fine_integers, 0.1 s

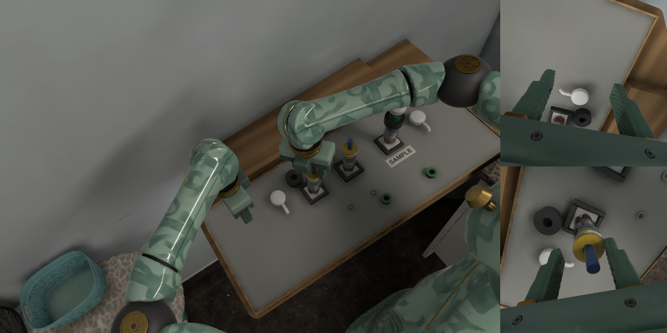R 472 52 141, -2 -1 -100, -79 -61 2, 47. L 480 239 176, 0 0 -100, 100 7 0, 64. Base. Camera 113 248 978, 48 -9 -87, -50 -84 -19
47232,5204,14146,28048,-13812,-170,4701,48029,23887,17647,-21443,-22899,-40,6405,0,0,0

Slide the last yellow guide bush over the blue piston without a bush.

47363,4966,16797,28121,-13873,-82,4708,48532,22696,16888,-19733,-24374,-22,6405,-1,-8,-1
